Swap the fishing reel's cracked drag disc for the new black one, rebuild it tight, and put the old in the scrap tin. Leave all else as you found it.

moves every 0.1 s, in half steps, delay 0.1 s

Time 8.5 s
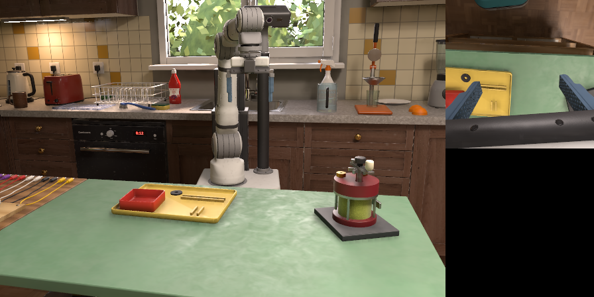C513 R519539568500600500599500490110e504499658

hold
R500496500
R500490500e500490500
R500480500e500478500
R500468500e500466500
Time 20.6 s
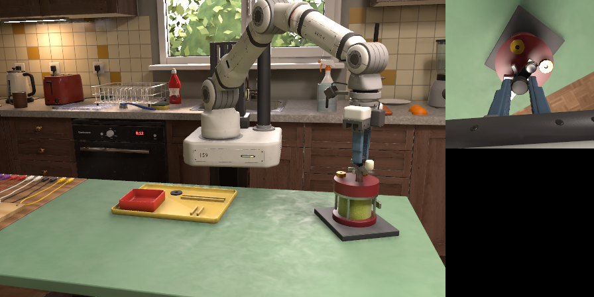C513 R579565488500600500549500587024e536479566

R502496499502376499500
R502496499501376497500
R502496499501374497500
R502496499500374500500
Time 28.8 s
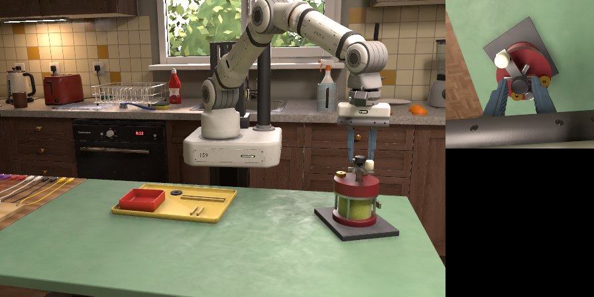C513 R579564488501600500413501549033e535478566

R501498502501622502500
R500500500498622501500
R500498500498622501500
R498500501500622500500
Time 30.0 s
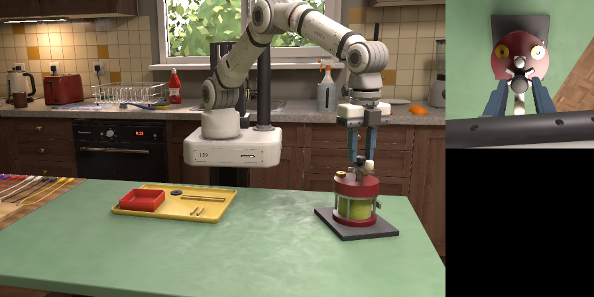C513 R579564488500600500600500505033e535479566

R500500500500622500500
R498500501500622500500
R498500501500622500500
R500498500498624501500
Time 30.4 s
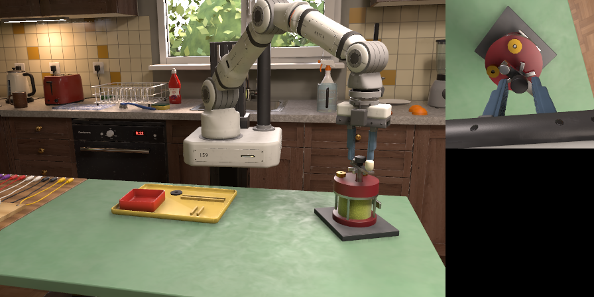C513 R579564488500600500570500428033e535479566

R501500502498598501467
R501500502500552500500
hold
hold
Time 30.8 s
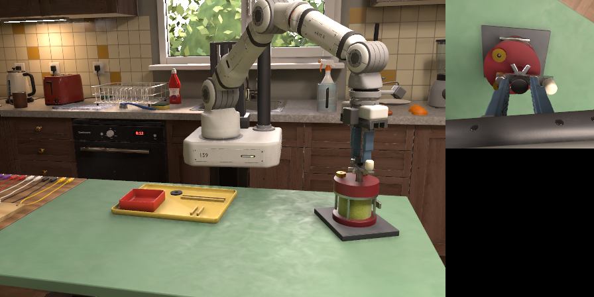C513 R579564488500600500531500405025e535479566

hold
hold
R500500500500474500500
R500500500500428500500
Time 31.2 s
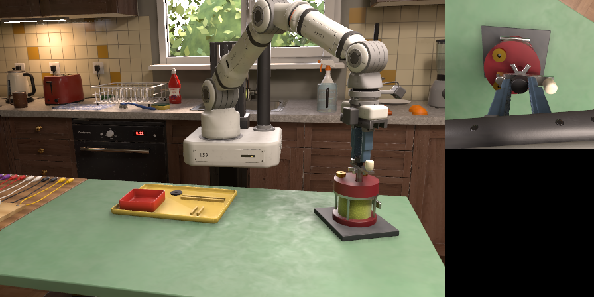C513 R579564488500600500537500407024e535479566

R500500500500392500500
R500500500500380500500
R500500500500378500500
R500500500500378500500
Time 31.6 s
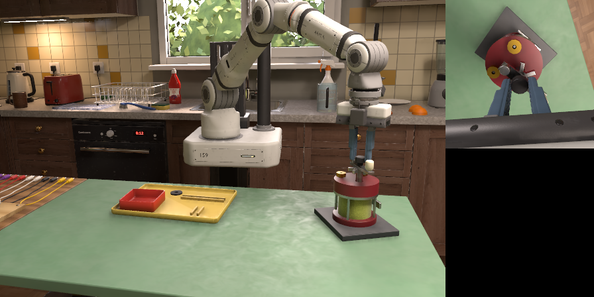C513 R579564488500600500587500451024e535479566

R500500500500378500500
R500500500500378500500
R500500500502376499500
R500500500502376499500
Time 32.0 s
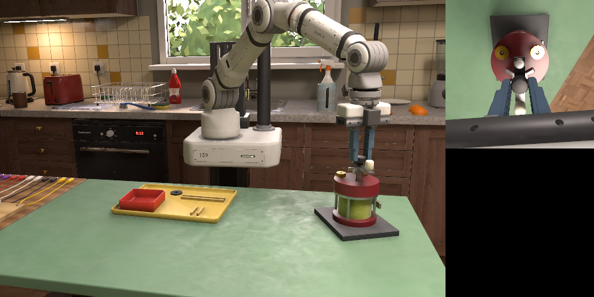C513 R579564488500600500590500544024e535478566

R500500500500378500500
R500500500500378500500
R500500500500378500500
R500500500502378499500
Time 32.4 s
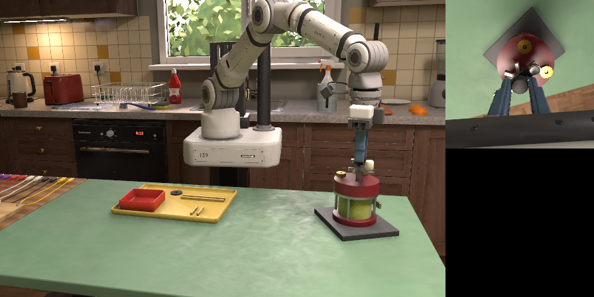C513 R579564488500600500526501597024e535478566

R500500500502378499500
R500500500502378499500
R500500500500376500500
R500500500500376500500
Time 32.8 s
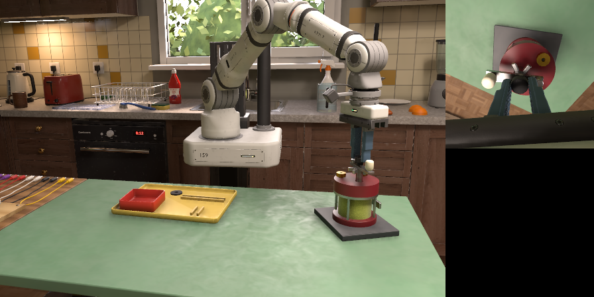C513 R579564488500600500444500583024e535478566

R500500500500378500500
R500500500500378500500
R500500500500378500500
R500500500500378500500
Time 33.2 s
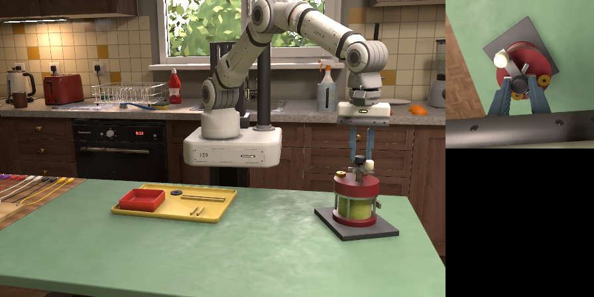C513 R579564488500600500401500512024e535478566

R500500500500404500500
R500500500500448500500
hold
hold
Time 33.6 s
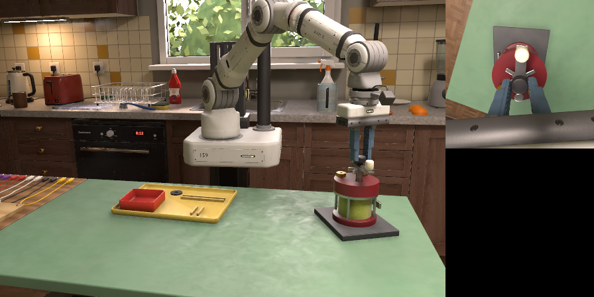C513 R579564488501600500405500468024e535478566

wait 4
R500502500
hold
hold
R500502500501500502510
R500502500501500502509
hold
hold
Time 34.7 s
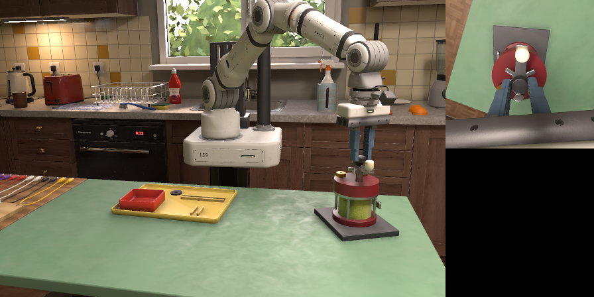C513 R579564488500600500405500468032e536479566

hold
hold
R500498500500526500500
R500498500500570500500
R500498500498606501500
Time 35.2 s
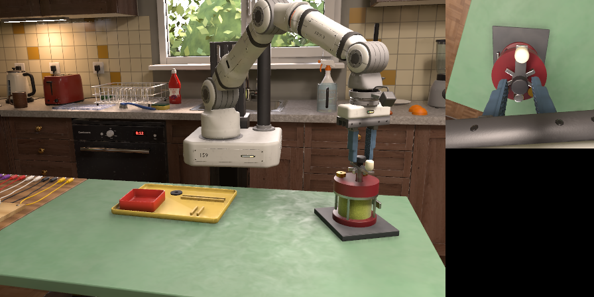C513 R579564488500600500402500480033e536479566

R500500500498620501500
R500500500498622501500
R500500500500622500500
R500500500500622500500
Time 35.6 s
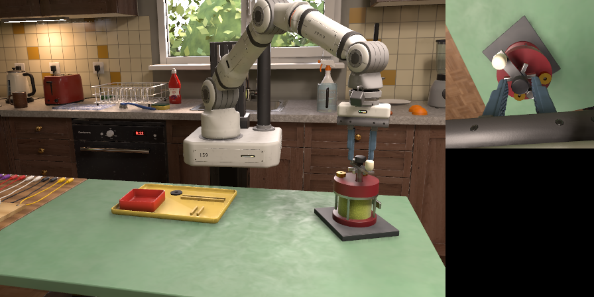C513 R579564488500600500419500558033e536479566

R500500500500624500500
R500500500498624501500
R500498500498622501500
R500498500500622500500
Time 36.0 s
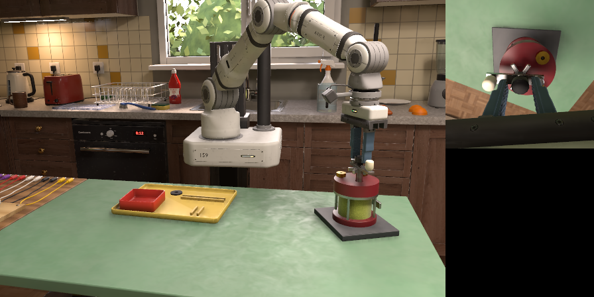C513 R579564488500600500492500600033e536479566

R500500500500622500500
R500500500500622500500
R501500502500622500500
R501498502500622500500
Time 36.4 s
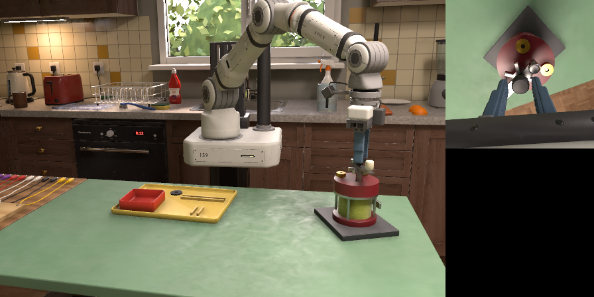C513 R579564488500600500569500572033e536479566

R498500501500622500500
R500500500498622501500
R500500500498622501500
R500498500500622500500
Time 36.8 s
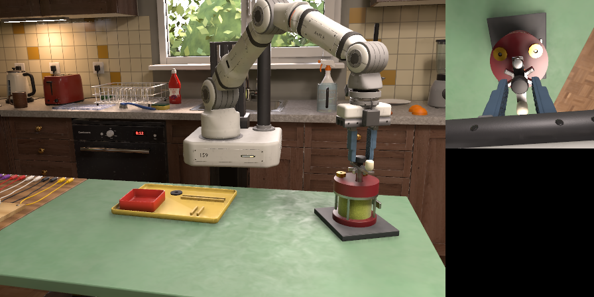C513 R579564488500600500600500495033e536479566

R500500500500624500500
R500500500500624500500
R501500502500622500500
R500498500500596500467
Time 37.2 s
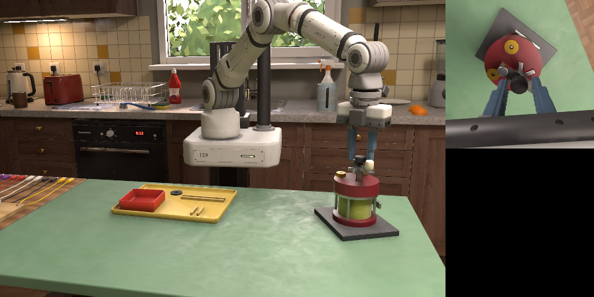C513 R579564488500600500561500421033e536479566

R498498501500552500500
R500500500
hold
hold
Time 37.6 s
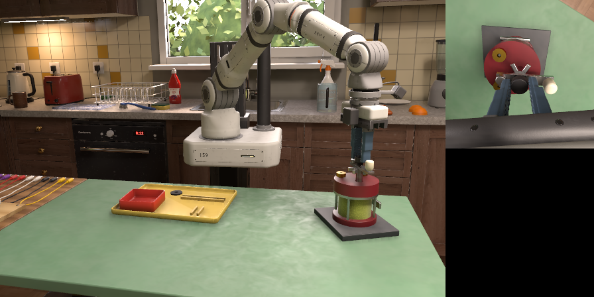C513 R579564488500600500531500405024e536479566

hold
R502500499499472498500
R502500499499424498500
R502500499500388500500
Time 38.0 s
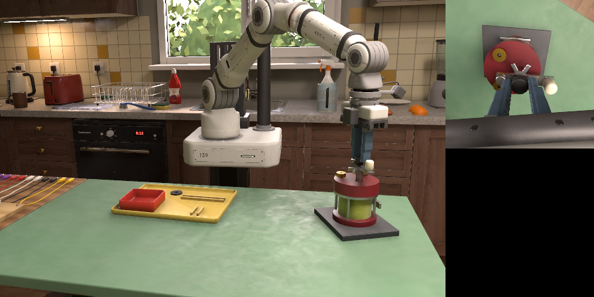C513 R579564488500600500543500410024e535479566

R502500499500374500500
R502500499499372498500
R502500499499372498500
R500500500500372500500
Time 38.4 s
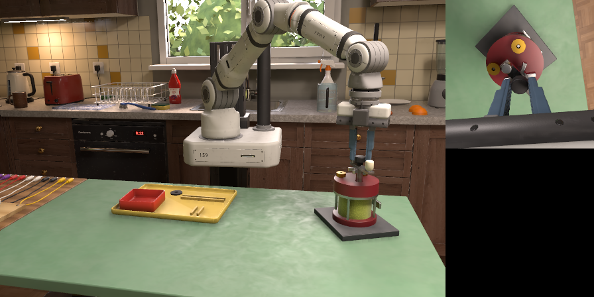C513 R579564488500600500597500475024e536479566

R500500500502372499500
R500500500502372499500
R500500500502372499500
R500500500501372497500
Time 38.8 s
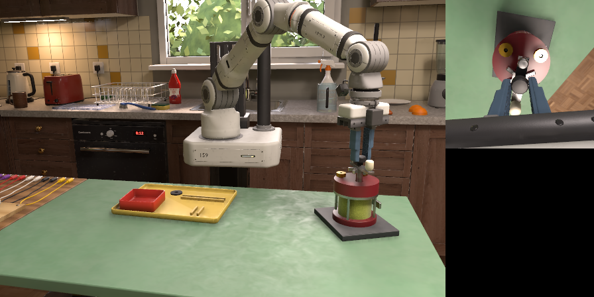C513 R579564488500600500580500560024e536479566

R500500500502374499500
R500500500502374499500
R500500500502372499500
R500500500502372499500
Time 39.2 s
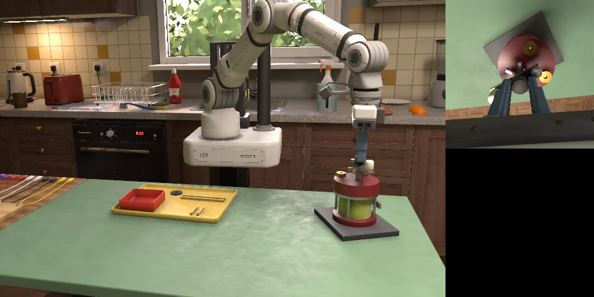C513 R579564488500600500505500600024e535479566

R500500500500372500500
R500500500500372500500
R500500500500372500500
R500500500500372500500
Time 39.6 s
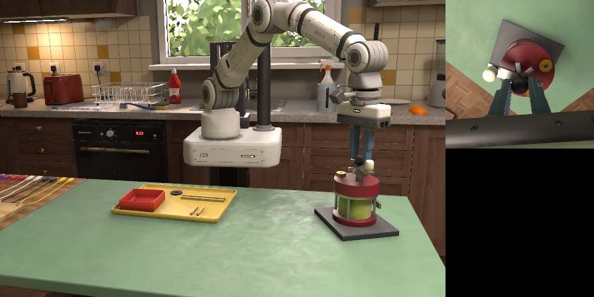C513 R579564488500600500425500566024e535478566

R500500500500372500500
R500498500500400500500
R500494500500446500500
R500492500
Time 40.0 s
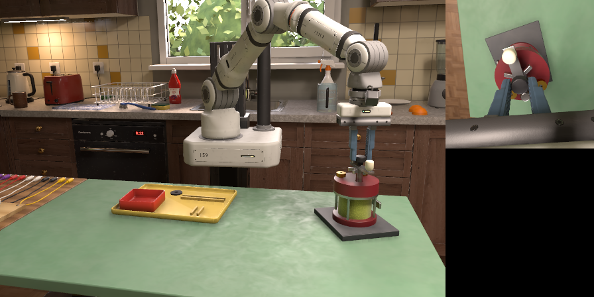C513 R579564488500600500400500495024e535478566

hold
hold
hold
R500486500
R500472500
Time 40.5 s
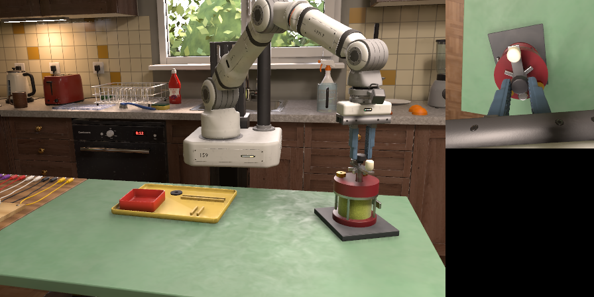C513 R579563488500600500400500492024e535478566

R500456500
R496456500501504502500
R475474502501518502500
R447500503500534500500
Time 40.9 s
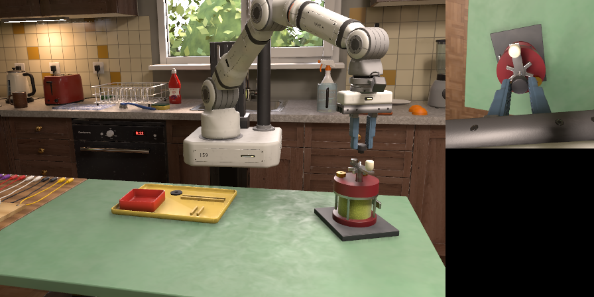C513 R579556488500600500400500493024e535476567

R414528503500554500500
R393546504500570500500
R385558505500578500500
R385562505500578500500
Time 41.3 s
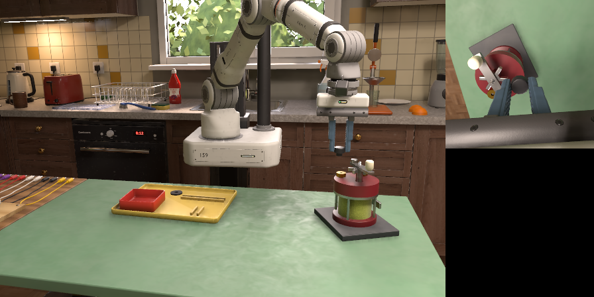C513 R561561489500600500406500534024e524470569

R387568506500578500500
R393572504500580500500
R399580505501580502500
R405586504501580502500
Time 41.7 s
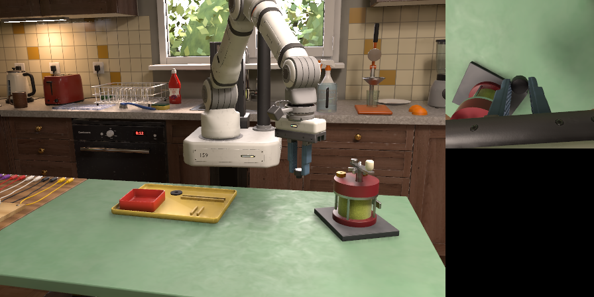C513 R538576490501600500439501579024e515470566

R422596505499576503500
R443598503498568501500
R471586502498544501500
R491566501
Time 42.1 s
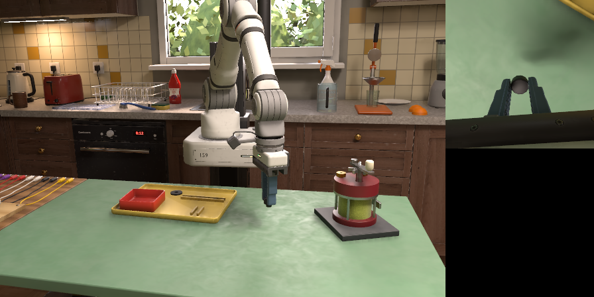C513 R524595491500600500485500599024e511476559

R500544500
R500528500
R500512500
hold
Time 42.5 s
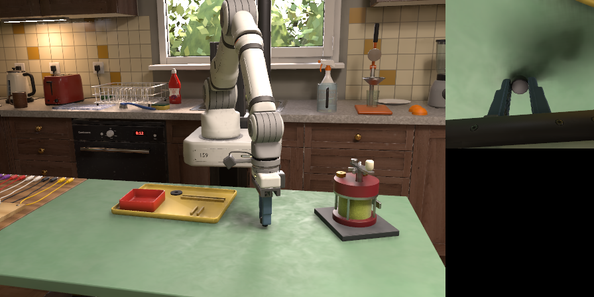C513 R523603491500600500488500599024e511480556

hold
R500504500502500499510
R500504500502500499509
hold
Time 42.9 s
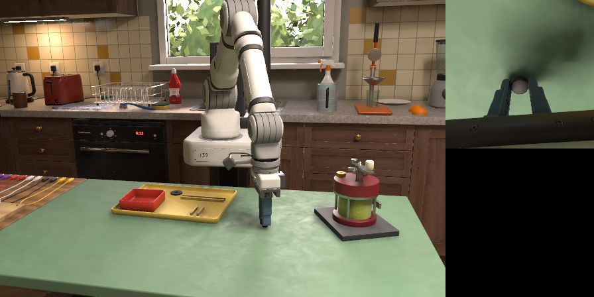C513 R523604491500600500488500599033e511480556

hold
hold
hold
hold
hold
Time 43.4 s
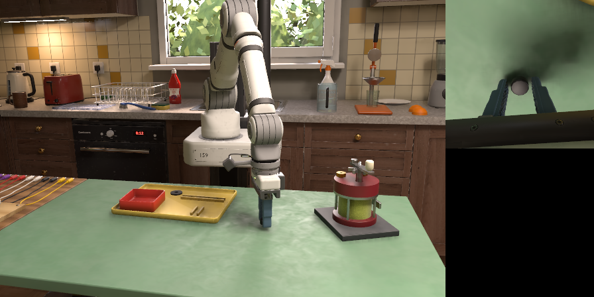C513 R523604491500600500488500599033e511480556

hold
R500486500
R503470501498504501500
R514434500498528501500
R531404499500554500500
R556388498500572500500
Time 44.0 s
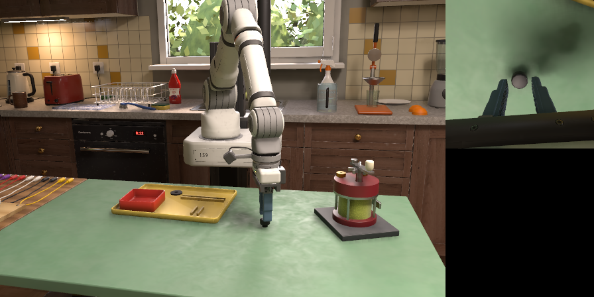C513 R525595490500600500501500600033e512474561

R577394498500578500494
R595406496500580500500
R606418494500580500500
R613428494502580499500
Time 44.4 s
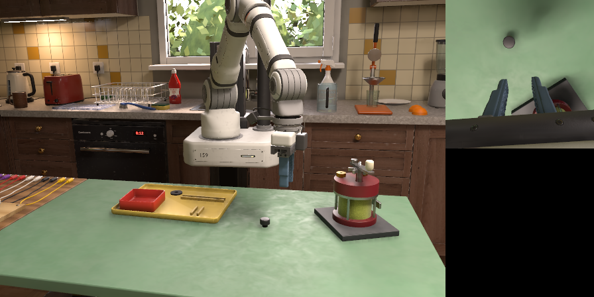C513 R541574490500600499552501585029e519469567

R618436496500580500500
R623444495500580500500
R621454496500578500500
R602470496500566500500
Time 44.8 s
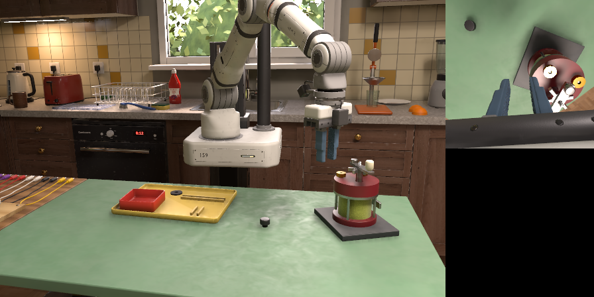C513 R565561489499600500589501545027e530473568

R577486498499550498500
R542496499499528498500
hold
R502500499
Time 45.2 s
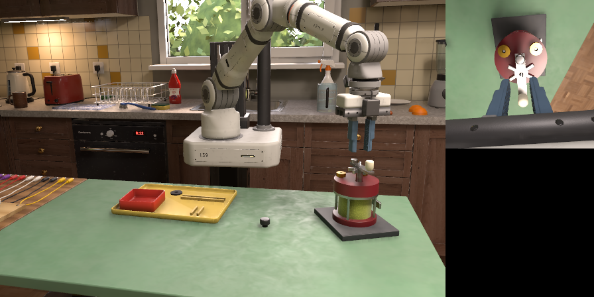C513 R579558488500600500599500516027e535477567

hold
hold
R498514501
R498526501502498499500
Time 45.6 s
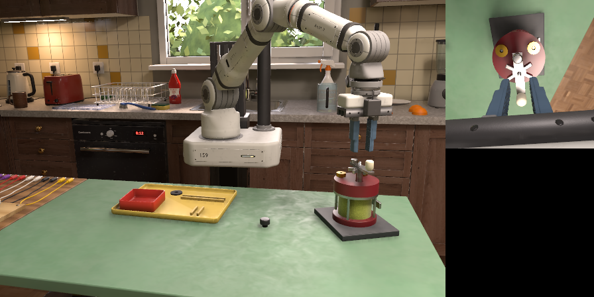C513 R579559488500600500599500516027e535477567

R498536501
R500536500
R499532503
R501524502
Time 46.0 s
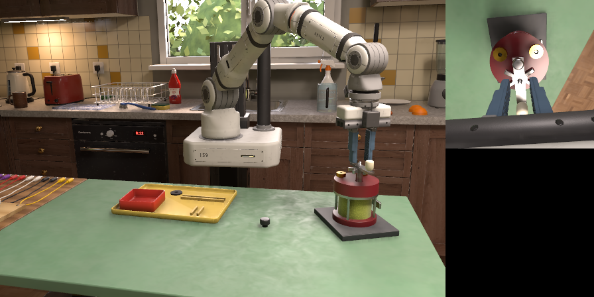C513 R579566488500600500599500517027e536479565

R500514500
R500506500
R500502500
hold
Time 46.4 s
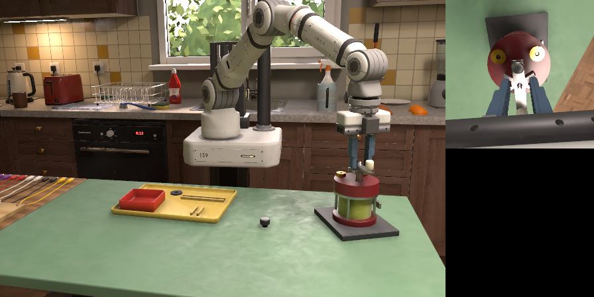C513 R579568488500600500599500517027e536480565

R500500500500500500473
hold
hold
hold
hold
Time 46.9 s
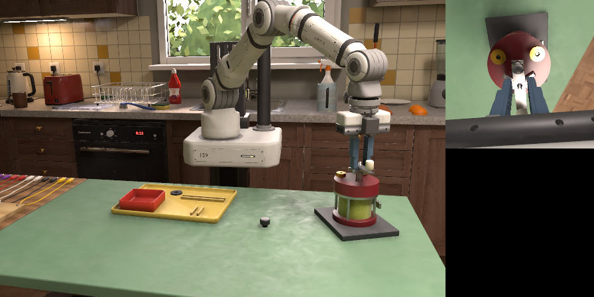C513 R579568488500600500599500517016e536480565

hold
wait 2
R500486500
R500472500
R500458500
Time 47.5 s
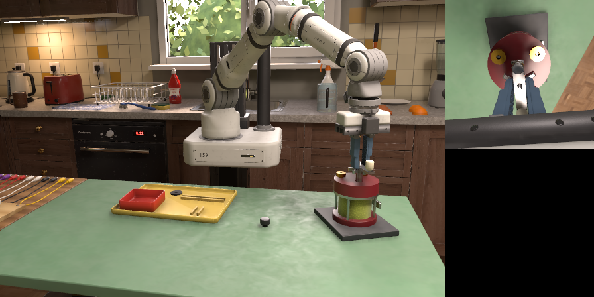C513 R579567488500600500599500517016e536479565

R497454502500502500500
R484464512498506501500
R466480524500512500500
R440504543500522500500
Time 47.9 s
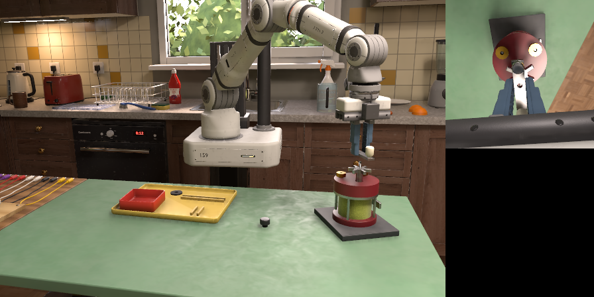C513 R577560490500600500599500514016e533474569

R420522556500530500500
R408536568500534500500
R407542569500534500500
R407550569501536502500
